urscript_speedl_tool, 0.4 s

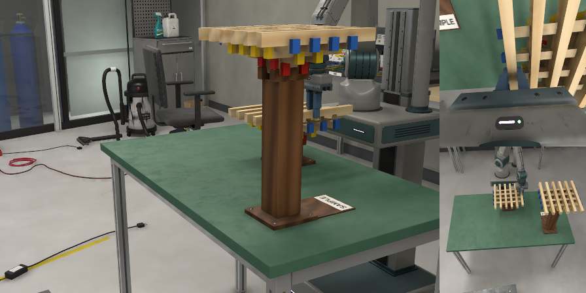R 278 327 1594, 0 100 0, -49 0 87, 17. Base. Camera 1293, 0 26 97, 100 1 0

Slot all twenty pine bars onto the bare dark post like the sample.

speedl(in_tool([-0.002, 0.000, 0.025, 0.00, 0.00, 0.00]), a=5)
rq_move(254)
set_base([0.000, 0.000, 0.000])
